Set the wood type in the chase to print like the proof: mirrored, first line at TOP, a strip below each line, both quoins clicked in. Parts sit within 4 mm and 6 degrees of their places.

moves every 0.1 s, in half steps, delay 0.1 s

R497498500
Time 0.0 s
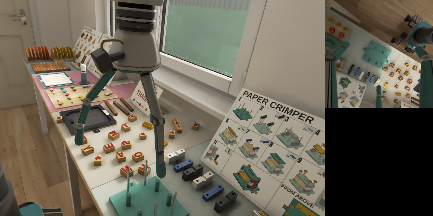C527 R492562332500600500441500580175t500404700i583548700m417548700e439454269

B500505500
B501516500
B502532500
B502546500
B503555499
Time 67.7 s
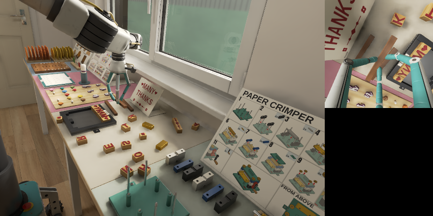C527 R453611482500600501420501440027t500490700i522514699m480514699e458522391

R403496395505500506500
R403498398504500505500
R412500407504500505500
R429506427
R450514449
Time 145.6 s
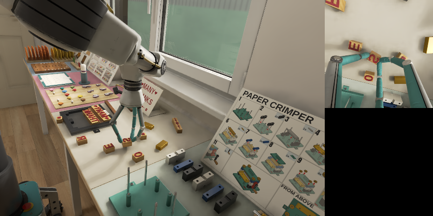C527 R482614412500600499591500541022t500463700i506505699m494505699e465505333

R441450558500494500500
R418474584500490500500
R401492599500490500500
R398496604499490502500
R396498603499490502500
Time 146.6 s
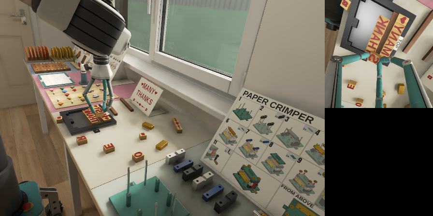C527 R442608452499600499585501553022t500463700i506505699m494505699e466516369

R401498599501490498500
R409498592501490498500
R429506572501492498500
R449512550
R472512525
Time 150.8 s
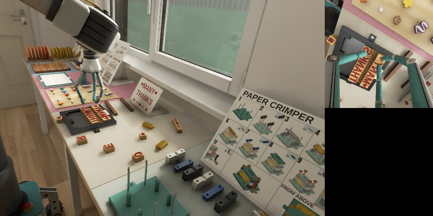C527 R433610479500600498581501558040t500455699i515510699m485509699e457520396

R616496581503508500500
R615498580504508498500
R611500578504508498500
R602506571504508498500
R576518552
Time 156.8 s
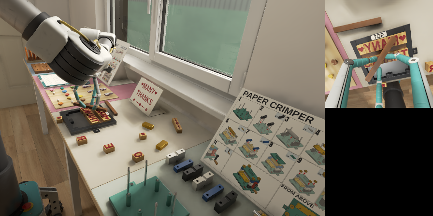C527 R427610458495600503464501407029t500490701i522514700m478514700e450539367

R451508445500592503500
R464514461499564502500
R480512480500536500500
hold
R497500500498504499500
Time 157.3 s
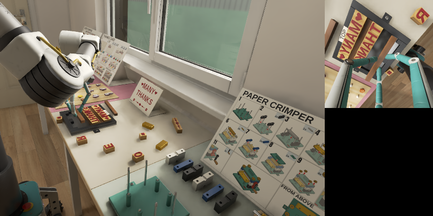C527 R418613448496600506420501441029t500490701i522514700m478514700e444544357

hold
hold
R497512500
R497524500497498500500
R498530499
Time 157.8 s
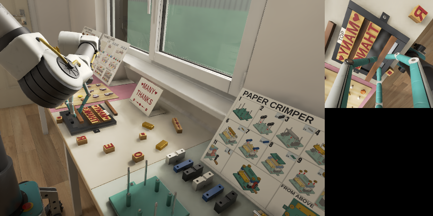C527 R419614448496600505419500441029t500490701i522514700m478514700e443544358

R501524498
R500516497498500499500
R498508499497500498500
R496504502495500496500
R498504503495500494500
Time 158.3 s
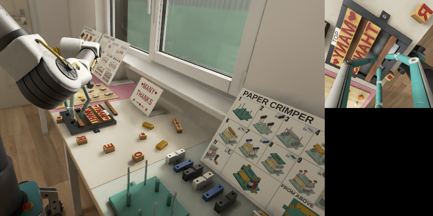C527 R419618448496600503420499440028t500490701i522514700m478514699e443545359

R496504502495500494500
R496506502494500495500
R496508502495500496500
R496512502
hold
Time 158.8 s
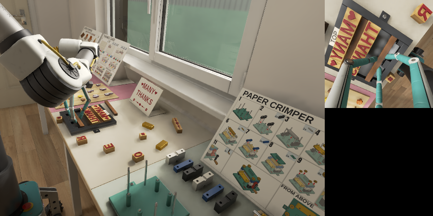C527 R419620448500600499420499440028t500490701i522514700m478514699e442546362

R497504500
hold
hold
Rt500489499i513508500m487508500
Rt500492498i514508500m486508500
Rt500493497i515508500m485508500
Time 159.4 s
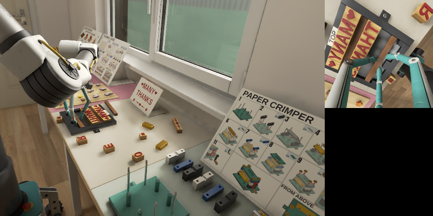C527 R419621448500600499420499440039t500486699i528517700m473517699e442546363

Rt500493500i504502500m496502500
Rt500497501i497498500m503498500
Ri494496500m505496500
Rt500502501
hold
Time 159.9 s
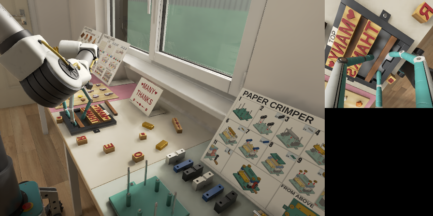C527 R419621448500600499420499440051t500479699i532519700m468519699e442546363

Rt500501500
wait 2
R497486500
R497474500
R499468502
R499470502
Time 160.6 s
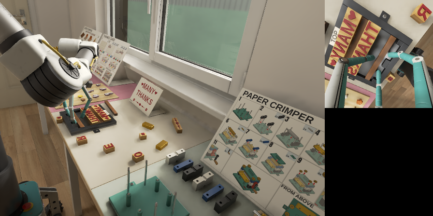C527 R418618448500600499420499440049t500480699i531518700m468518699e442546363

R497480500
hold
hold
hold
Rt500511500
Rt500523492
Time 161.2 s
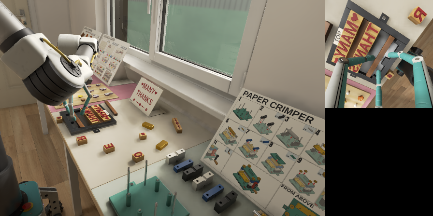C527 R418616448500600499420499440047t500483700i531518700m468518699e443545363

Rt500523491
Rt500522490
Rt500516494
Rt500514495
hold
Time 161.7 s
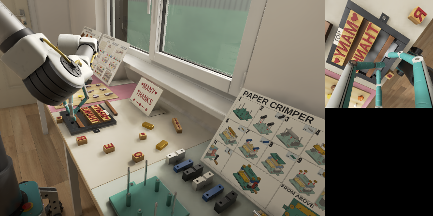C527 R418616448500600499420499440047t500518687i531518700m468518699e443545363

Rt500504499
hold
hold
R500508500
R502518501501502498500
R505524504
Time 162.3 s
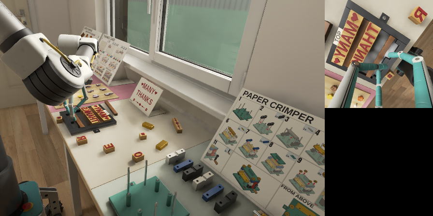C527 R419617448500600499420500441050t500521686i531518700m468518699e443545363

R510522507
R515512513
R522504518
R525498520
R525498520
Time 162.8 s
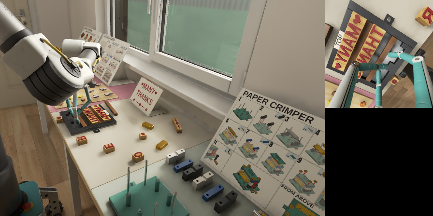C527 R423620451501600499419500441050t500521686i531518700m469518699e443545364

R520498517
R515498513
R505496506
R497496500
Ri500499499m501499500
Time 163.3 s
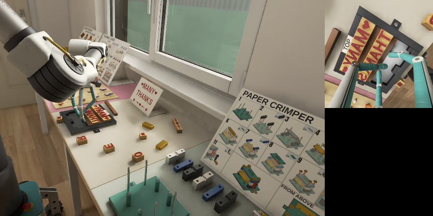C527 R426620453501600499419500441050t500521686i531518700m469518699e444545366

hold
hold
R497478500
R498458503
R509442519
R520442537500502500500
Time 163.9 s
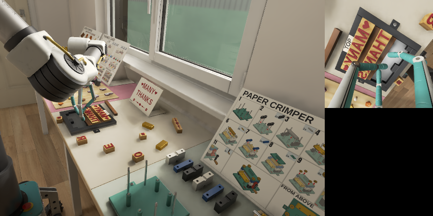C527 R426616453501600500419500441049t500521686i531517699m469518699e445543367

R540458568500506500500
R555478591499508502500
R563494607499508502500e498486592
R566498610500508500500
R561504603501508498500
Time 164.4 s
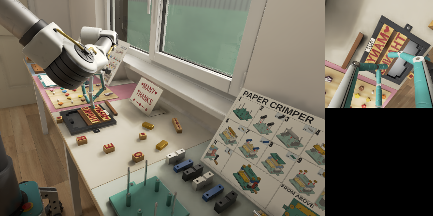C527 R436610470499600499417499445049t500521686i531517699m469518699e446540385

R557508593
R539520565501504498500
R522528538
R507522515
R502510504
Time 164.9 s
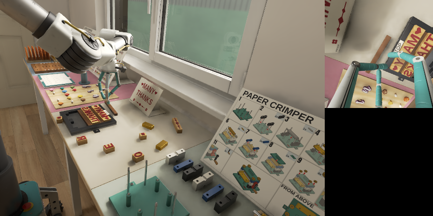C527 R446614486499600499415499448049t500521686i531517699m469518699e444536398

hold
hold
R497498500
Rt500484509
Rt500478511
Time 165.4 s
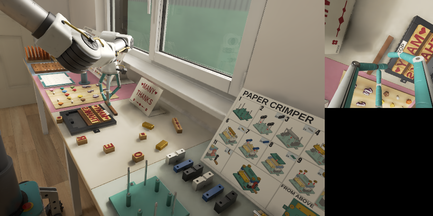C527 R447615486500600499415499448046t500518688i531517699m469518699e444536397

Rt500479509
Rt500482505
Rt500484503
Rt500489502
hold
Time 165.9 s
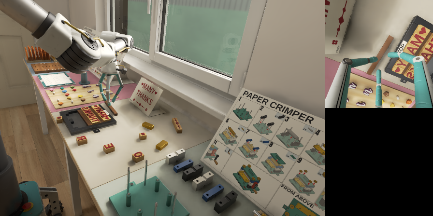C527 R447615486500600499415500448044t500486699i531517699m469518699e444536397

hold
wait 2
R497516500501502498500
R499534502
R498544499
R497538500
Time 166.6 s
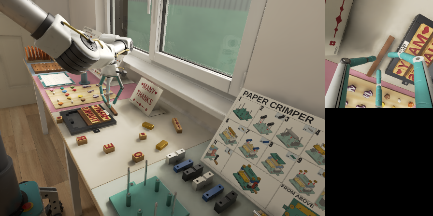C527 R447619487500600500414500449044t500485699i531517699m469518699e443538398

R497524500
hold
hold
R498498499
hold
Rt500507500i492496500m507496500
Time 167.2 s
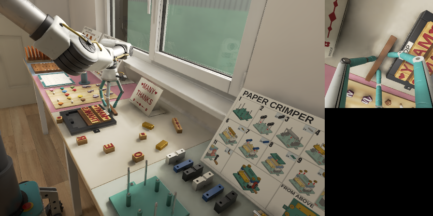C527 R447623487500600500414500449044t500485699i531517699m469518699e442538398

hold
Rt500505500
Rt500504500i496497501m505496500
Rt500506499i495495501m506495500
Rt500508498i494494500m507493499
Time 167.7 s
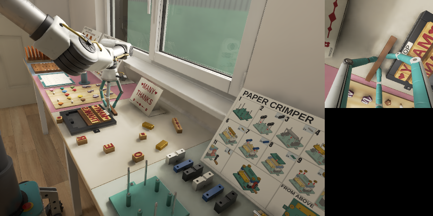C527 R447623487500600500414500449032t500489700i524515700m476515700e442538398

Rt500510497i494493499m507492499
Rt500512496i496493498m505492498
Rt500513495i497492496m504491497
hold
hold
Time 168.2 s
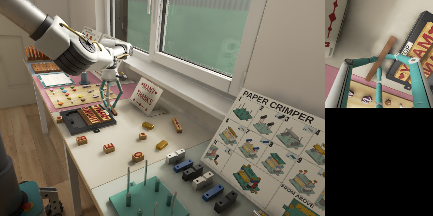C527 R447623487500600500414500449028t500490700i522514699m478514699e442538398

hold
hold
R497480500
R497458500
R492438494
R483432483502498501500
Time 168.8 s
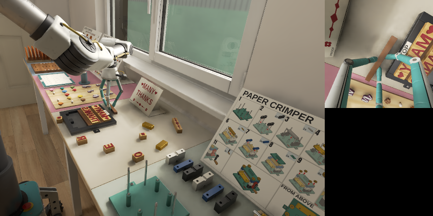C527 R447619487501600500414500449028t500490700i522514699m478514699e444537397

R462448453502496501500e513510448
R443470425503494502500
R425490402502494504500
R420496395502494504500
R419498397502494504500
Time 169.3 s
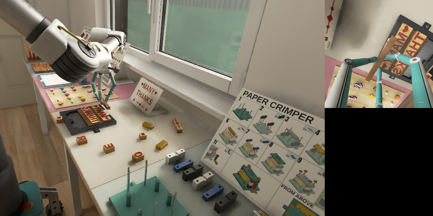C527 R437611473499600503416501446028t500490700i522514699m478514699e446541380

R420498398503494502500
R424500403502494504500
R431502411502494504500
R448508433
R464512457500496503500
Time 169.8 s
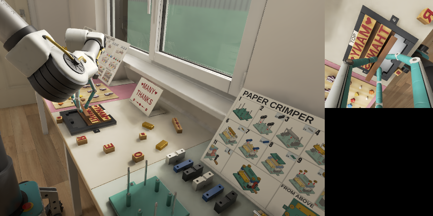C527 R420611451497600505418501442028t500490700i522514699m478514699e444544360

R481512479
R490506493
hold
hold
hold
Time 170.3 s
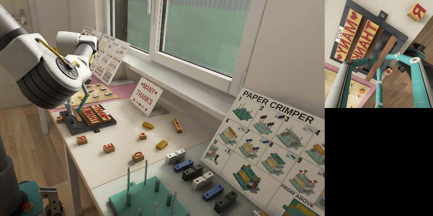C527 R417613447496600505419500441028t500490700i522514699m478514699e443544358

R498510499
R498522499501500498500
R501528496
R501524496
R501514496500498497500
R498508499498498496500
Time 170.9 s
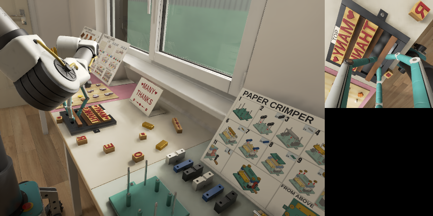C527 R417618447497600506419501441028t500490700i522514699m478514699e442545356

R499504502495500496500
R499504502495500496500
R498506503494500495500
R496508502494500495500
R494510501
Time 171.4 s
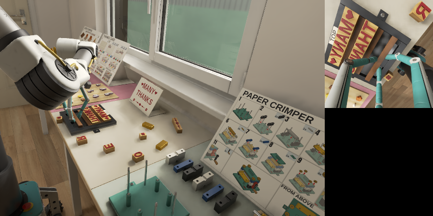C527 R417619447499600502420501441028t500490700i522514698m478514699e442546360

R494510501497500498500
R496508499
hold
R497500500
hold
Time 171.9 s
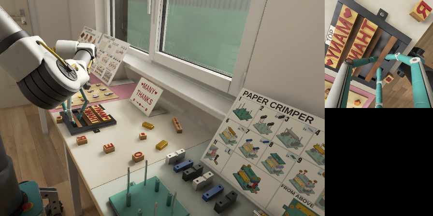C527 R417621447501600500420501441028t500490700i522514698m478514699e441547361

hold
Rt500492500i507504500m493504500
Rt500488500i510506500m489506500
R497498500t500489500i513508500m487508500
Rt500498500i504503500m495503500
Rt500505500i499501501m502501501
